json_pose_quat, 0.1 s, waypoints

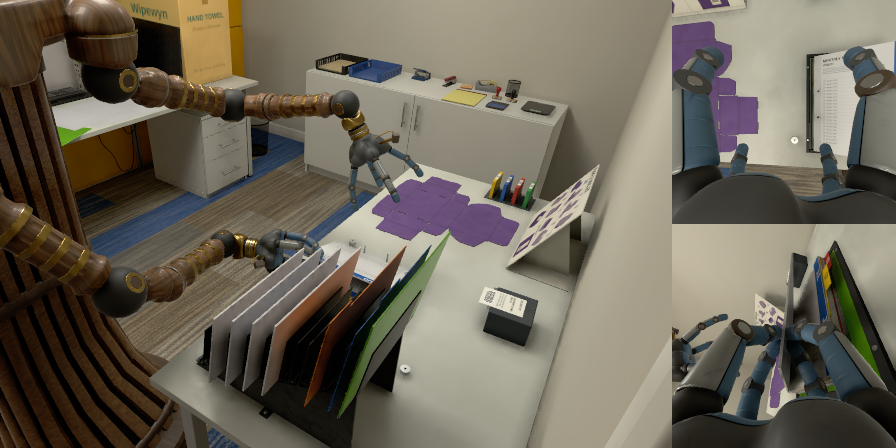R 593 377 94, 98 21 -1, -12 50 -86, 12, tips 0 -16 177, 16 1 177, 2 15 177, -14 -1 177. L 720 608 238, 54 0 -84, 44 -86 28, 195, tips 0 110 179, 110 0 179, 0 -110 179, -110 0 179. Base. Camera 988 -654 896, -27 81 -53, 93 35 6
{"right": {"position": [0.593, 0.377, 0.094], "rotation": [0.645, -0.414, 0.578, -0.281], "gripper": 0.012, "thumb": [0.000, -0.016, 0.177], "index": [0.016, 0.001, 0.177], "middle": [0.002, 0.015, 0.177], "ring": [-0.014, -0.001, 0.177]}, "left": {"position": [0.720, 0.608, 0.238], "rotation": [0.075, 0.925, 0.257, 0.270], "gripper": 0.195, "thumb": [0.000, 0.110, 0.179], "index": [0.110, 0.000, 0.179], "middle": [0.000, -0.110, 0.179], "ring": [-0.110, 0.000, 0.179]}, "base": [0.000, 0.000, 0.000]}

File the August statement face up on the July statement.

{"right": {"position": [0.594, 0.377, 0.094], "rotation": [0.648, -0.410, 0.576, -0.282], "gripper": 0.024, "thumb": [0.000, -0.024, 0.178], "index": [0.024, 0.000, 0.178], "middle": [0.000, 0.024, 0.178], "ring": [-0.024, 0.000, 0.178]}, "left": {"position": [0.721, 0.608, 0.238]}, "base": [0.000, 0.001, 0.000]}
